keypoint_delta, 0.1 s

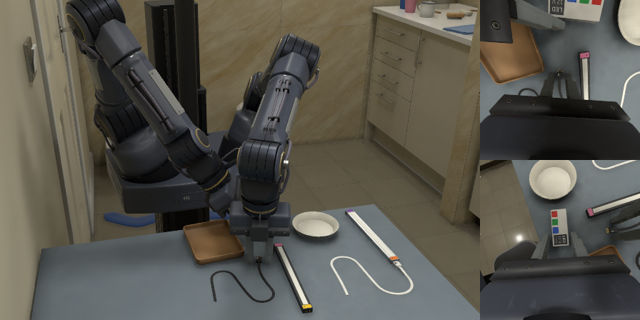R 29 607 962, 60 80 -3, -5 0 -100, 42. L 38 610 847, 1 99 12, 100 0 -5, 22. Camera 623, 0 43 90, 100 0 0

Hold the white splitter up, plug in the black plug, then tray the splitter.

R500500500498500465501500535 L500500500478500501522500499
